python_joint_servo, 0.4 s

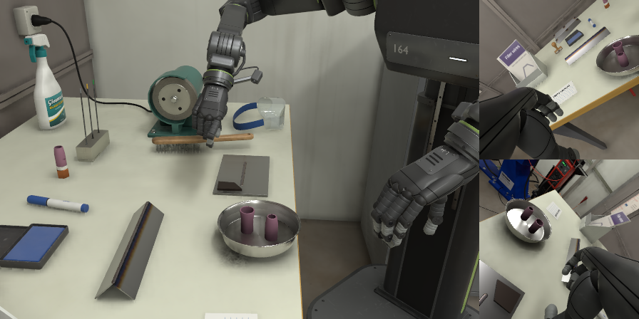R joints 52 78 -71 122 -117 41 -172, 448 -271 116, 7 -8 -99, 77 64 0, 30, tips 13 10 91, 13 68 91, 5 36 62, -9 34 55, -18 33 48. L joints 92 64 -106 120 62 -44 35, 488 191 161, 0 0 -100, -85 53 0, 49, tips 13 -8 105, 18 -70 105, 3 -70 105, -10 -71 102, -23 -73 92. Torso joints 671. Camera 955 409 479, -59 -69 -43, -76 65 1
right.servo_j([0.901, 1.368, -1.247, 2.128, -2.049, 0.723, -3.004])
right.gripper.move(0.030)
right.move_thumb(0.013, 0.010, 0.091)
right.move_index(0.013, 0.068, 0.091)
right.move_middle(0.005, 0.036, 0.062)
right.move_ring(-0.009, 0.034, 0.055)
right.move_little(-0.018, 0.033, 0.048)
left.servo_j([1.598, 1.118, -1.851, 2.093, 1.081, -0.775, 0.619])
left.gripper.move(0.049)
left.move_thumb(0.013, -0.008, 0.105)
left.move_index(0.018, -0.070, 0.105)
left.move_middle(0.003, -0.070, 0.105)
left.move_ring(-0.010, -0.071, 0.102)
left.move_little(-0.023, -0.073, 0.092)
torso.move(0.671)

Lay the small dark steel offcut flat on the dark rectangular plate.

right.servo_j([1.247, 1.387, -1.594, 2.108, -1.973, 0.669, -3.007])
right.move_thumb(0.012, 0.010, 0.091)
right.move_index(0.013, 0.069, 0.091)
right.move_little(-0.018, 0.033, 0.049)
left.servo_j([1.600, 1.119, -1.852, 2.093, 1.083, -0.775, 0.617])
left.move_index(0.018, -0.071, 0.105)
